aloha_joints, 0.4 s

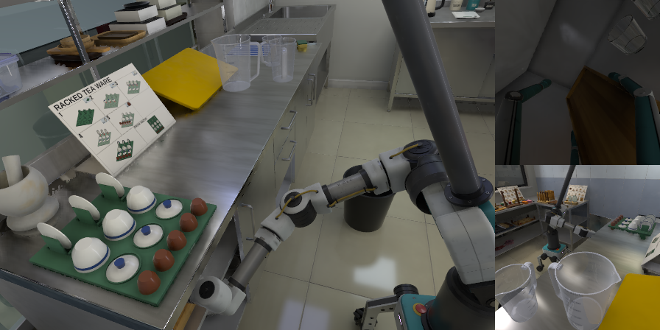R joints 98 -6 -101 49 -1 -64 -75, 1015 103 635, 95 -15 -28, -28 5 -96, 144, tips 0 -69 204, 75 34 201, -76 35 201. Torso joints 47. Base. Camera 513 567 1475, 18 -79 -59, -98 -16 -9
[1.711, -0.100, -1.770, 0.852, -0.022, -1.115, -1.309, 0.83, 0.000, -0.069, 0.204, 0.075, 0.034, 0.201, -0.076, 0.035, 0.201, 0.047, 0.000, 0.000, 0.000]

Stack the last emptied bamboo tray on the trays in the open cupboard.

[1.715, -0.097, -1.767, 0.858, -0.019, -1.118, -1.315, 1.00, 0.000, -0.097, 0.200, 0.085, 0.051, 0.199, -0.085, 0.050, 0.199, 0.047, 0.000, 0.000, 0.000]
